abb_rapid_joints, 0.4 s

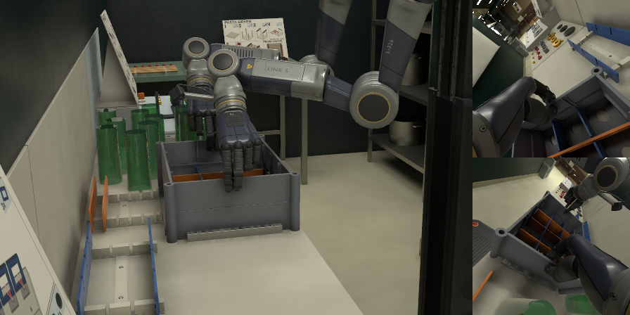R joints 27 21 -20 79 50 -101 -90, 435 -158 101, 0 9 -100, 0 100 9, 0, tips 15 38 124, 24 53 125, 6 54 125, -10 43 56, -22 42 51. L joints -47 25 26 75 -52 -110 102, 438 146 102, 0 9 -100, 0 -100 -9, 1, tips 16 -40 123, 23 -56 125, 6 -56 124, -10 -43 56, -22 -42 51. Torso joints 723. Base. Camera 609 1262 475, -15 -95 -27, -99 17 -3
T_ROB_R: MoveAbsJ [26.7,20.5,-19.8,78.9,49.6,-100.6,-89.7], vmax, fine, tool0;
T_ROB_R: g_MoveTo 0.4;
T_ROB_R: Set_thumb [14.6,38.1,123.6];
T_ROB_R: Set_index [24.4,53.4,125.4];
T_ROB_R: Set_middle [6.2,53.6,125.2];
T_ROB_R: Set_ring [-10.3,43.0,55.8];
T_ROB_R: Set_little [-22.2,42.2,50.7];
T_ROB_L: MoveAbsJ [-47.3,24.5,25.5,74.8,-51.6,-110.3,102.2], vmax, fine, tool0;
T_ROB_L: g_MoveTo 0.7;
T_ROB_L: Set_thumb [15.6,-40.4,122.8];
T_ROB_L: Set_index [23.2,-55.9,124.9];
T_ROB_L: Set_middle [6.3,-56.2,123.9];
T_ROB_L: Set_ring [-10.4,-43.0,56.2];
T_ROB_L: Set_little [-22.0,-42.0,51.2];
Set_torso [722.8];
Set_base [0.0,0.0,0.0];

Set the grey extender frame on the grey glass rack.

T_ROB_R: MoveAbsJ [26.6,20.6,-19.9,78.6,49.6,-100.4,-89.9], vmax, fine, tool0;
T_ROB_R: g_MoveTo 2.9;
T_ROB_R: Set_thumb [14.6,36.4,123.7];
T_ROB_R: Set_index [24.3,55.5,125.6];
T_ROB_R: Set_middle [6.0,55.6,125.3];
T_ROB_R: Set_ring [-10.7,42.5,55.7];
T_ROB_R: Set_little [-21.8,42.2,50.5];
T_ROB_L: MoveAbsJ [-47.2,24.6,25.6,74.4,-51.6,-110.1,102.5], vmax, fine, tool0;
T_ROB_L: g_MoveTo 3.3;
T_ROB_L: Set_thumb [15.6,-38.2,122.8];
T_ROB_L: Set_index [23.5,-57.8,124.9];
T_ROB_L: Set_middle [6.6,-58.2,123.8];
T_ROB_L: Set_ring [-10.7,-42.6,55.7];
T_ROB_L: Set_little [-21.3,-41.1,52.0];
Set_base [0.0,-0.1,0.0];
